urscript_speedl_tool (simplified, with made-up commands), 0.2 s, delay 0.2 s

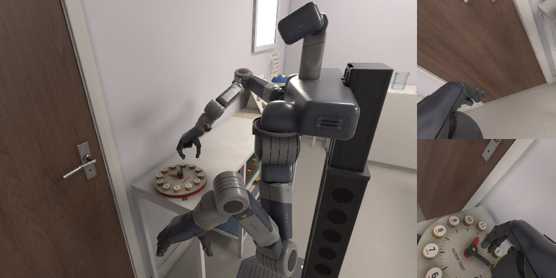R -100 490 887, -1 100 0, -100 -1 3, 46, tips 15 16 125, 24 77 125, 7 77 125, -10 40 66, -22 39 59. L -74 500 411, 0 100 0, 97 0 -23, 96, tips 15 12 123, 21 -106 124, 4 -106 125, -13 -107 122, -28 -104 102. Base. Camera 1430, -2 42 91, 100 4 0

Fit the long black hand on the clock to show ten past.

right: speedl(in_tool([-0.012, -0.176, 0.000, 0.01, 0.01, 0.69]), a=5)
right: rq_move(133)
right: set_thumb([0.000, 0.000, 0.000])
right: set_index([0.000, 0.000, 0.000])
right: set_middle([0.000, 0.000, 0.000])
right: set_ring([0.000, 0.000, 0.000])
right: set_little([0.000, 0.000, 0.000])
left: speedl(in_tool([0.000, 0.000, 0.000, 0.00, 0.00, 0.00]), a=5)
left: rq_move(0)
left: set_thumb([0.000, 0.000, 0.000])
left: set_index([0.000, 0.000, 0.000])
left: set_middle([0.000, 0.000, 0.000])
left: set_ring([0.000, 0.000, 0.000])
left: set_little([0.000, 0.000, 0.000])
set_base([0.000, 0.000, 0.00])
